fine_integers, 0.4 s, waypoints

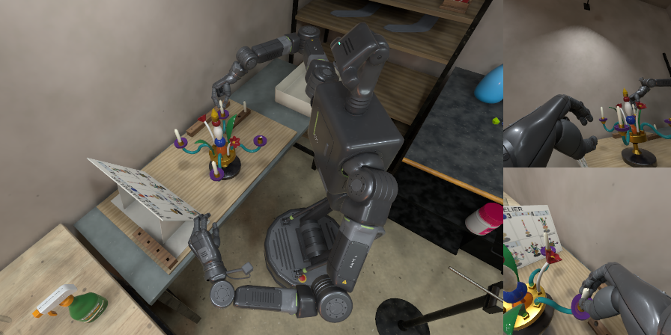R 385 -378 1093, 14 42 -90, 95 -32 0, 5, tips 15 37 124, 24 55 125, 6 58 126, -10 43 56, -22 41 51. L 463 165 1083, -10 -91 -41, -50 40 -77, 26, tips 15 -26 124, 24 -67 125, 7 -68 125, -10 -40 66, -21 -39 60. Base. Camera 348 559 1876, -5 -59 -80, -99 14 -4
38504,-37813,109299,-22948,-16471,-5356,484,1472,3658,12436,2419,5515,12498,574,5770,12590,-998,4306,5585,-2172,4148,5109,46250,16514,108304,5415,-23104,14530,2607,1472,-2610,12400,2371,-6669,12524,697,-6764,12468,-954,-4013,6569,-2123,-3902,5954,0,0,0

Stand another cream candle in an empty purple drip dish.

38469,-37524,108967,-23022,-16516,-5168,550,1464,3554,12436,2423,5621,12508,572,5888,12607,-1010,4335,5563,-2133,4148,5110,46278,16506,108298,5416,-23098,14531,2603,1465,-2619,12400,2373,-6665,12526,695,-6768,12465,-956,-4016,6583,-2102,-3903,5956,-10,3,1
